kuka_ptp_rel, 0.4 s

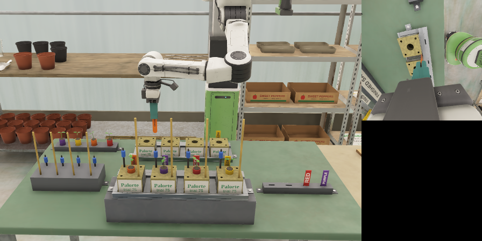R joints -5 71 95 104 -71 -90 -11, 597 -326 169, 0 0 -100, -100 -2 0, 2. Torso joints 584. Base. Camera 1905 -155 738, -91 -4 -41, -5 100 0

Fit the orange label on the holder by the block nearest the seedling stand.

PTP_REL {A1 6.13, A2 -2.97, A3 1.86, A4 -5.99, A5 3.14, A6 3.25, A7 -1.26}
GRIP(0.0)
